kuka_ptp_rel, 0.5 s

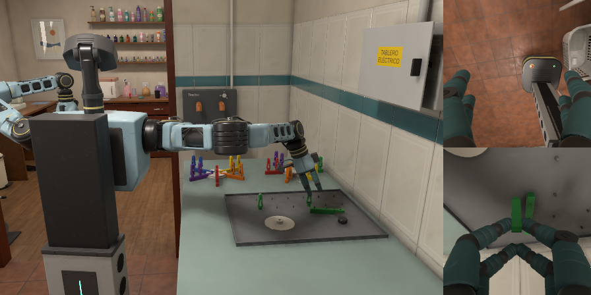R joints 77 138 -87 106 -104 71 156, 126 -715 106, -2 -40 -92, 100 -6 0, 5, tips 19 -11 130, 19 10 130, -19 4 127, -19 -6 128. L joints 138 65 -119 113 113 -97 134, 406 283 226, 0 0 -100, 0 -100 0, 112, tips 19 66 131, 19 -66 131, -19 -66 131, -19 66 131. Torso joints 704. Base. Camera -1001 -493 582, 96 8 -28, 8 -100 -1

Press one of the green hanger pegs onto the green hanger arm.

R: PTP_REL {A1 -0.13, A2 -5.68, A3 -0.63, A4 -6.22, A5 -0.24, A6 -1.71, A7 -1.09}
R: GRIP(0.0)
R: SET_thumb({thumb_x 0.1, thumb_y 7.8, thumb_z -8.8})
R: SET_index({index_x 0.0, index_y -8.9, index_z -16.1})
R: SET_middle({middle_x 0.0, middle_y -9.0, middle_z -14.0})
R: SET_ring({ring_x 0.0, ring_y 10.5, ring_z -14.4})
